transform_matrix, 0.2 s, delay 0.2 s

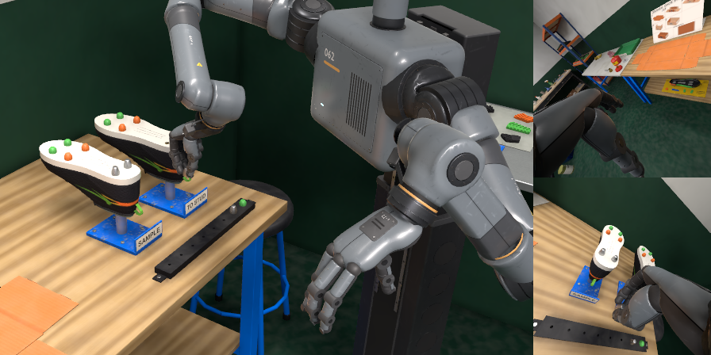R 375 -223 210, 1 1 -100, 29 -96 -1, 9, tips 17 33 124, 24 57 124, 6 59 124, -13 42 57. L 413 473 381, 0 0 -100, -100 0 0, 96, tips 17 13 122, 29 -106 123, 6 -107 125, -18 -107 121. Base. Camera 879 1077 978, -42 -77 -49, -89 45 5
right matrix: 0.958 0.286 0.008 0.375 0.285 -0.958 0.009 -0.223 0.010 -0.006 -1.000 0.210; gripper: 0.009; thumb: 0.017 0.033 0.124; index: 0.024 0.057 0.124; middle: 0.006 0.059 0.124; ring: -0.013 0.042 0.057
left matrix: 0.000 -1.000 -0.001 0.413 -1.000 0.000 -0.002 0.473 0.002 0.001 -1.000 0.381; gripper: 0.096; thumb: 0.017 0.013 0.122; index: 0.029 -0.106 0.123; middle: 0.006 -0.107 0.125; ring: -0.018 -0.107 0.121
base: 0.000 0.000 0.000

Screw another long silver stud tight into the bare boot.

right matrix: 0.837 0.548 0.007 0.364 0.548 -0.837 -0.003 -0.315 0.004 0.006 -1.000 0.234; gripper: 0.000; thumb: 0.018 0.042 0.121; index: 0.024 0.054 0.123; middle: 0.006 0.054 0.122; ring: -0.013 0.043 0.056
left matrix: 0.000 -1.000 0.000 0.413 -1.000 0.000 0.000 0.472 0.000 0.000 -1.000 0.382
base: 0.000 0.000 -0.001
